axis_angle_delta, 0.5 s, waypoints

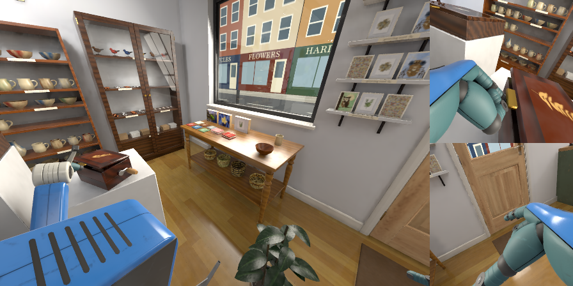R 533 -189 204, 65 51 -57, 62 -79 0, 92, tips 20 -27 117, 22 117 119, 6 44 74. L 113 850 198, 62 54 -57, 66 -76 -1, 0, tips 21 -44 81, 17 -47 124, 6 -43 74. Base. Head 42 25. Camera 119 64 565, 67 61 -43, 67 -74 0

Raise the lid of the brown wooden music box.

right position: 0.0 0.0 0.0; rotation: 0.98 0.19 -0.02 0.1; gripper: 9.2; thumb: 0.0 0.0 -0.1; index: 0.0 0.0 0.0; middle: 0.0 0.0 0.0
left position: 4.3 1.5 9.2; rotation: 0.14 0.70 -0.70 0.1; thumb: 0.0 0.0 0.0; index: 0.0 -0.2 0.1; middle: 0.0 0.0 0.1
base: 0.0 0.0 0.0
head: 0.1 0.0
